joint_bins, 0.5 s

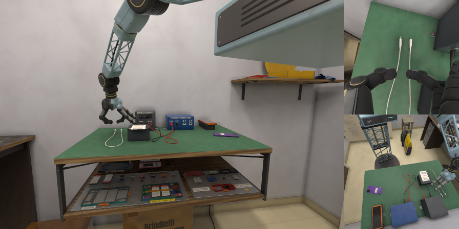R joints -36 77 -20 54 6 35 125, 937 388 900, 36 -8 -93, -9 -99 5, 20, tips 0 -23 158, 30 124 158, 0 20 160, -30 117 163. Torso joints 695. Camera -81 423 1076, 92 -38 -12, -38 -92 1

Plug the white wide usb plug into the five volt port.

128 141 123 108 129 139 138 34 128 128 128 128 128 128 128 128 128 128 128 128 128
